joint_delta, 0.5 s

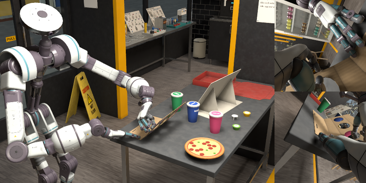R joints 44 27 -51 111 38 -53 -16, 579 86 784, 23 12 -97, 35 92 19, 35, tips 72 128 92, 38 177 119, 6 189 127. L joints 52 50 -38 106 76 -49 -76, 730 196 907, 64 -6 -77, 6 100 -2, 4, tips 25 -42 133, 26 -78 135, 9 -56 79. Torso joints 496. Base. Camera 1665 -1342 1878, -52 77 -37, 83 55 -2

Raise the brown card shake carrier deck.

R513491489489487458508485t501500500i501486513m500491508 L601424455335586335518496t502486493i503515492m500500500 B500500500
